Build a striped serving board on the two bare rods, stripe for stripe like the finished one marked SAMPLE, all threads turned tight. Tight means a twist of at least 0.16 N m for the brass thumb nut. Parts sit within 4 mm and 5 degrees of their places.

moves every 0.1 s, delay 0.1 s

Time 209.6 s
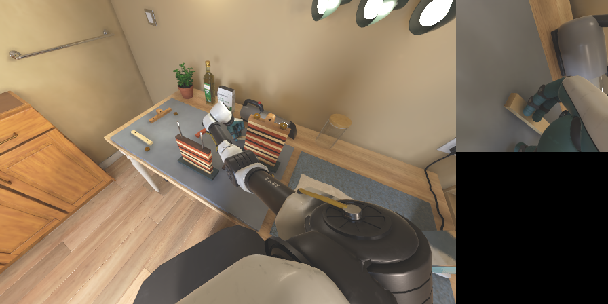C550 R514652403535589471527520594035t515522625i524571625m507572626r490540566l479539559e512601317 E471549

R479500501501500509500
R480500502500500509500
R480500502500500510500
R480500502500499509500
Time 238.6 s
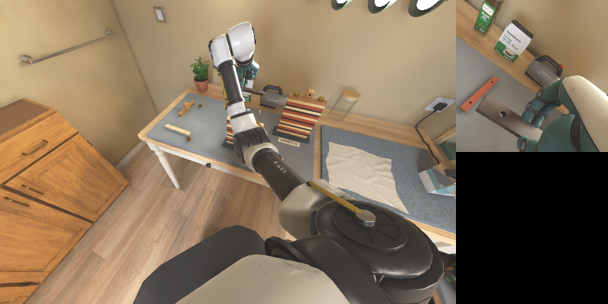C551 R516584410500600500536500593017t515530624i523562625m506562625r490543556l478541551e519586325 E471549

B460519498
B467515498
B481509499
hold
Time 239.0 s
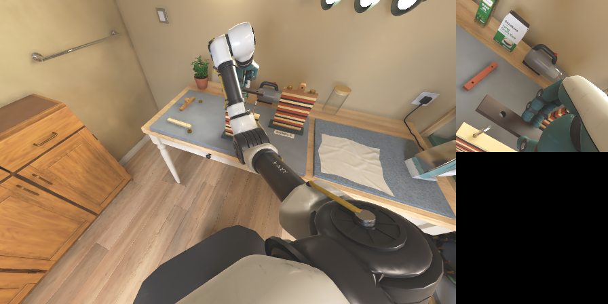C550 R516582413500600502536498593017t515530624i523562625m506562625r490543556l478541551e518586332 E471549

hold
hold
hold
hold
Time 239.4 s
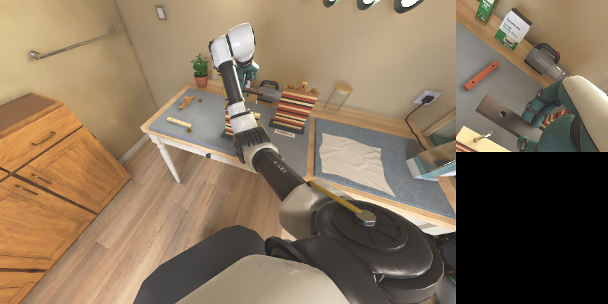C551 R516584411500600500536500593017t515530624i523562625m506562625r490543556l478541551e518586326 E471549

hold
hold
hold
hold
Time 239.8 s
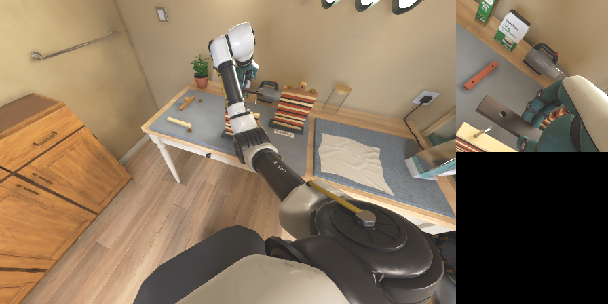C550 R516584412500600501536499593017t515530624i523562625m506562625r490543556l478541551e518586328 E471549

Rt500520493i499491497
hold
R499503494500499500500
R499510491500497501500
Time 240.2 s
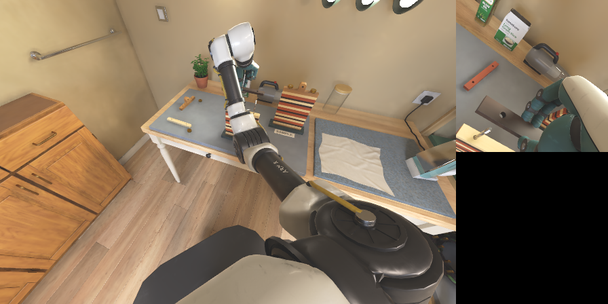C551 R516584411500600501536499593017t514530624i524562625m506562625r490543556l478541551e518587328 E471549

R499514492
R500512495
R500509498
R500507498
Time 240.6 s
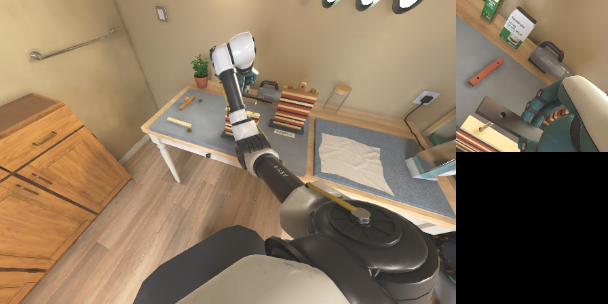C551 R516590409499600500534500594017t514531624i524562625m506562625r490543556l478541551e520592326 E471549

R499505498
R499505498t502520493m499490496
R499504499
hold
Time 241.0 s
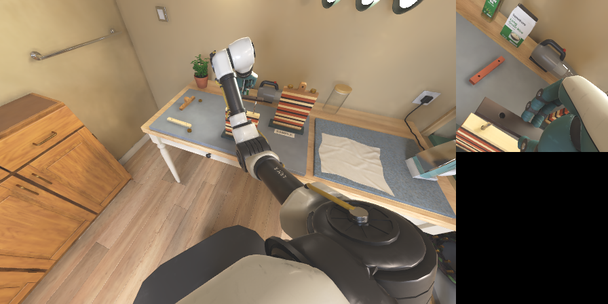C551 R516592409499600501534500594017t514531624i524562625m506562625r490543556l478541551e521593325 E471549

hold
R500498498
hold
R500497498
R500495498
R500492499
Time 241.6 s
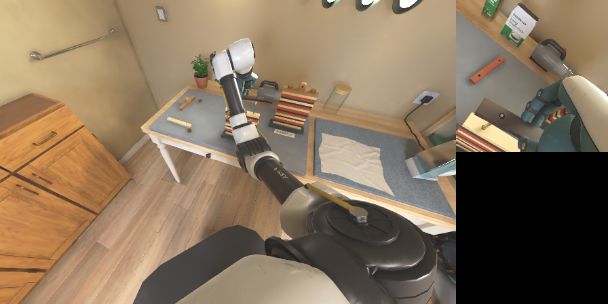C551 R516592409499600500534500594017t514531624i524562625m506562625r490543556l478541551e521593325 E471549

R500490499
R500488500
R502481504
R503477507t503519494
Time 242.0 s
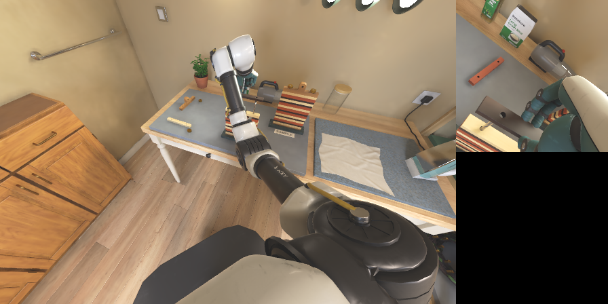C551 R516589410499600500534500594017t514531624i524562625m506562625r490543556l478541551e520590326 E471549

R502482505
hold
hold
hold
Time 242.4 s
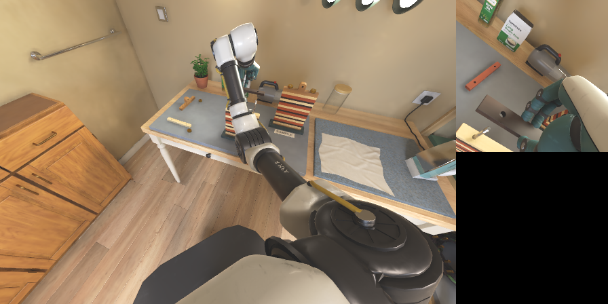C551 R517584412499600500534500594017t515530624i524562625m506562625r490543556l478541551e520587328 E471549

R498504493501500500500
R496510489
R496513489
R498511494
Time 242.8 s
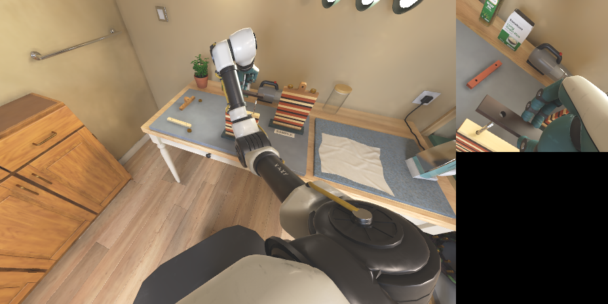C551 R516587409499600501534499594017t515530624i524562625m506562625r490543556l478541551e520591326 E471549

R500509498
R500507499
R500505499
R499504499
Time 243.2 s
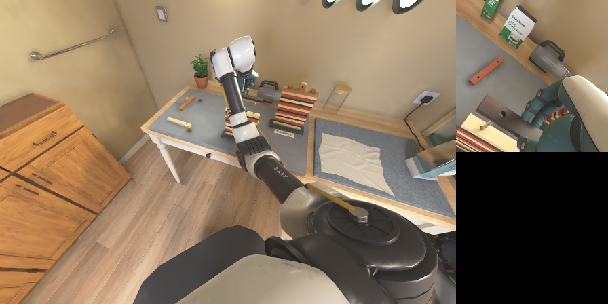C551 R516591409499600501534499594017t515530624i524562625m506562625r490543556l478541551e521593325 E471549

R499502498
R499500498
hold
hold
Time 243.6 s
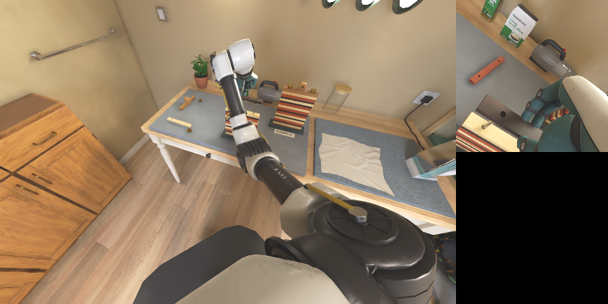C551 R516592409499600501534499594017t515530624i524562625m506562625r490543556l478541551e521594324 E471549

hold
hold
R500497499
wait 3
R501498499498500501500
R501502500496500501500
R501517500
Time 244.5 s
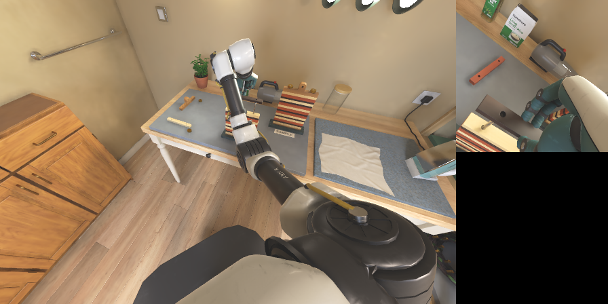C551 R516592409498600500534501594017t515530624i524562625m506562625r490543556l478541551e521593325 E471549

R500533499
R500529498
hold
hold
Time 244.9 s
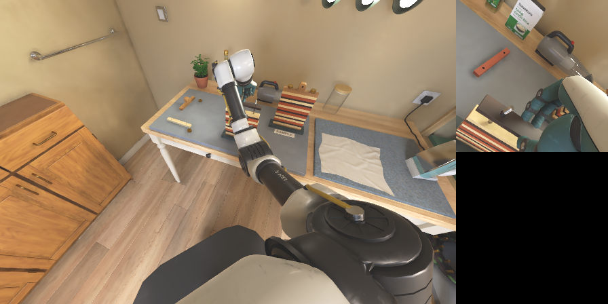C551 R516602409498600497534503594017t515530624i524562625m506562625r490543556l478541551e523598322 E471549

hold
R500498499t501520493
R500503498
R499510497501500500500
R499516497
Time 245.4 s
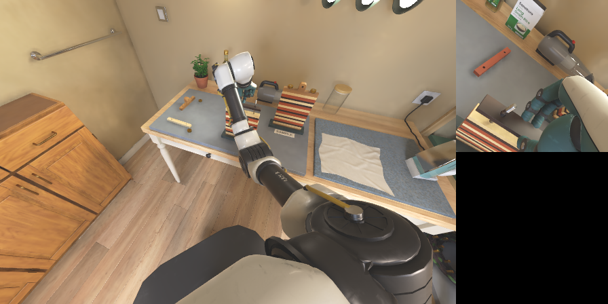C551 R516603409498600498534503594017t515530624i524562625m506562625r490543556l478541551e524599322 E471549

R499515498
R499510498t500510498i499495499m500495498
Rt501500500i500500501m500499500
Rt500498500i500502500m500502500
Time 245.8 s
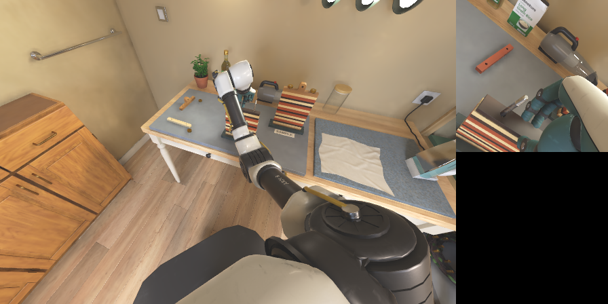C551 R516609409498600498534502594018t515530624i524562625m506562625r490543556l478541551e524602320 E471549

R500498499500499500500t500497500i500504500m500504500
Rt500495500i500507499m500507500r500499502l500499501
R500498499t500495500m500507500r500497503l501497503
Rt500497500i500504500m500504500r500498506l500498505
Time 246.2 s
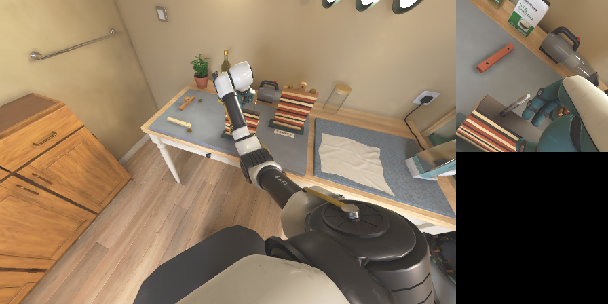C551 R516609409498600498533502594027t515525624i524568625m506568625r490542557l478541552e524601320 E471549

Rr500499504l500499503
Rl500500502
Rr500500502l501500502
Rr500499503
Rr500500502
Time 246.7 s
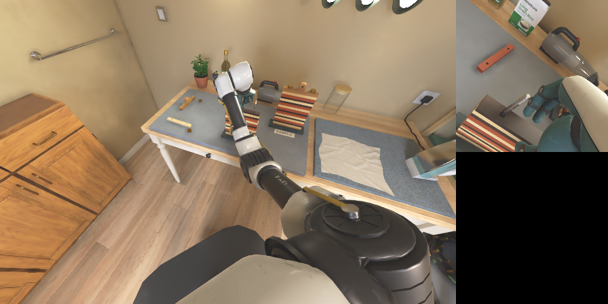C551 R516609409498600498533502594032t515523624i524570625m506570625r490540563l479539557e524601320 E471549

Rr500500502l500500502
R499496498t500498500i500501500m501502500r500500502
R499488496r500500502l500500502
R497479492t500499500
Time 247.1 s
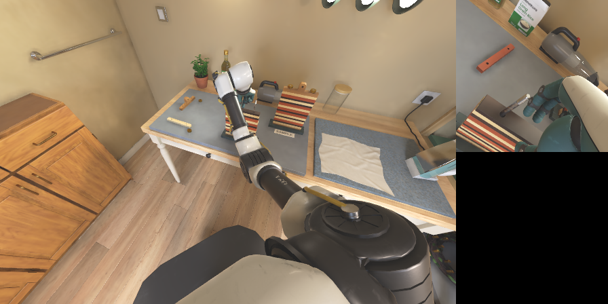C551 R516608409498600498533503594034t515522624i524571625m507572625r490540566l479539559e524601320 E471549

R492475479
R487477465
R485485459
R487489463
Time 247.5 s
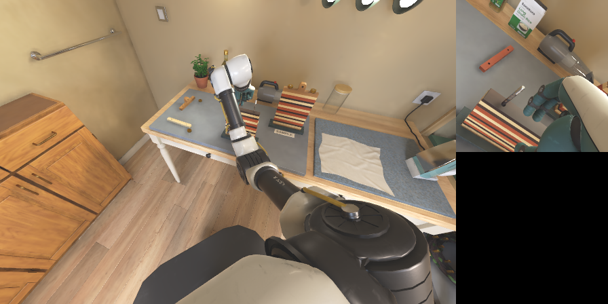C551 R512600399498600499533502594035t515522624i524571625m507572625r490540566l479539560e520603318 E471549

R497488479500498500500
R509482497500495499500
R527473515500489499500
R540467524500483499500
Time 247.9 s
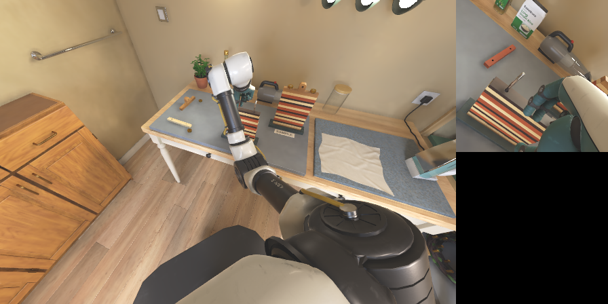C550 R515594396499600499527501596035t515522624i524571625m507572625r490540566l479539560e523602319 E471549

R550470524501476499500
R553480518501472500500
R551501508501470500500
R549519501501469500500
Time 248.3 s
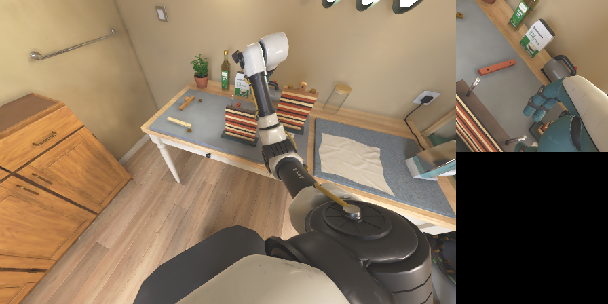C551 R534587404500600499493501600035t515522624i524571625m507572625r490540566l479539560e550594325 E471549

R545540495501469500500
R543551491501470501500
R539557489501473501500
R535556489501475501500
